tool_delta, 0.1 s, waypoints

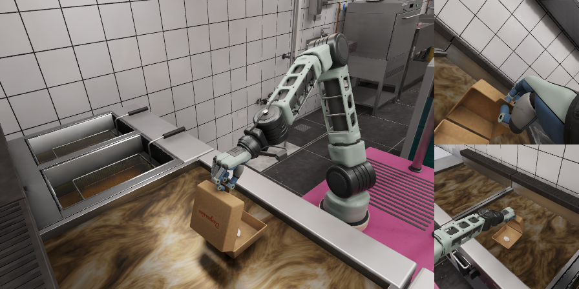R -17 442 550, -38 86 -33, -71 -50 -50, 0, tips 15 31 90, 16 43 91, 6 36 57, -8 34 51, -18 34 46. Camera 617, -3 49 87, 100 6 0

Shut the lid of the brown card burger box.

R500501499t500497500i500503500m500500501r500500500l500500500
